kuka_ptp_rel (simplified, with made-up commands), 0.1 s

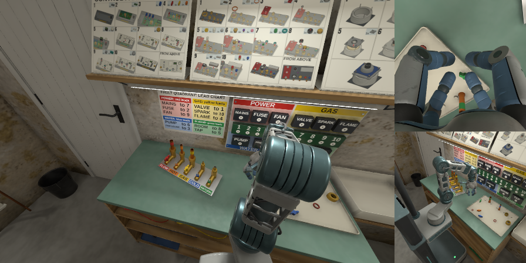R joints -17 33 -8 130 0 58 -16, 473 -22 144, 1 0 -100, 100 1 1, 30, tips 0 -24 157, 24 0 158, 0 24 158, -24 0 158. Torso joints 550. Base. Camera 25 180 735, 78 15 -61, 19 -98 0

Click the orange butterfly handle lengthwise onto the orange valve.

PTP_REL {A1 2.95, A2 0.53, A3 0.72, A4 -0.25, A5 -0.11, A6 -0.02, A7 -2.99}
GRIP(30.4)
